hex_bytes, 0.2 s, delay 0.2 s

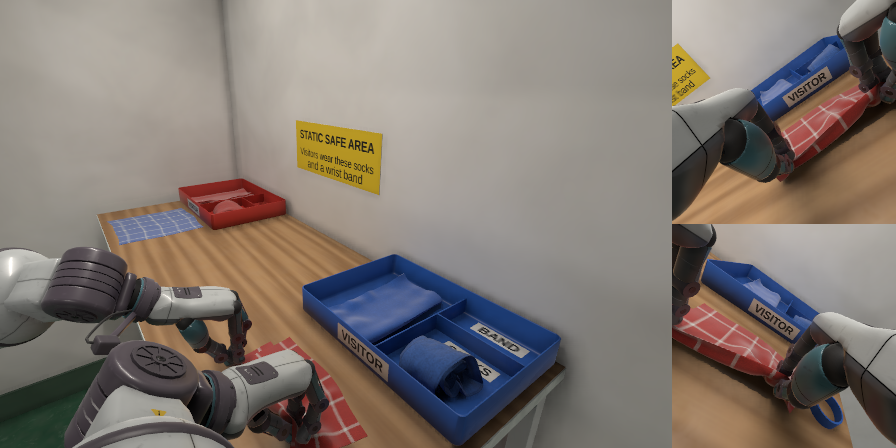R -54 442 372, 22 96 19, 73 -29 62, 0, tips 22 48 153, 31 64 155, 5 58 153. L -173 435 506, 26 95 16, -81 30 -50, 0, tips 21 -49 154, 29 -62 155, 6 -59 154. Base. Camera 477, 0 36 93, 100 -1 0

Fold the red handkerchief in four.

80C7BE7FE7D67FC7FEFFF80080080080080080080080080080184980B82D7F9805FFF800800800800800800800800800800800800
